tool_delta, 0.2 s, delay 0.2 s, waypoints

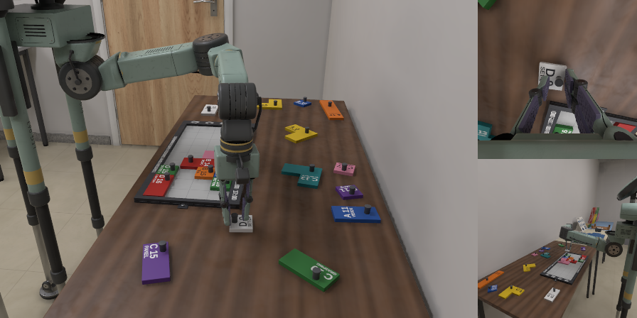R -3 483 721, 0 100 0, -99 0 -15, 28. Base. Camera 517, 0 44 90, 100 -1 0

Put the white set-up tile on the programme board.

R500500501500501501472 B500500500
